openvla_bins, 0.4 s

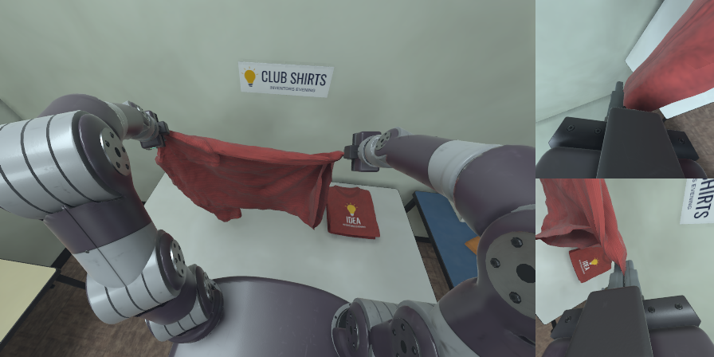R 241 -73 586, 0 -9 100, 1 -100 -9, 6. L -347 -137 643, -21 -6 98, 23 97 11, 8. Base. Camera 1091, 0 -64 -77

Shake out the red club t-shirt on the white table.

130 128 128 128 128 128 11 125 128 128 128 128 128 16 128 128 128
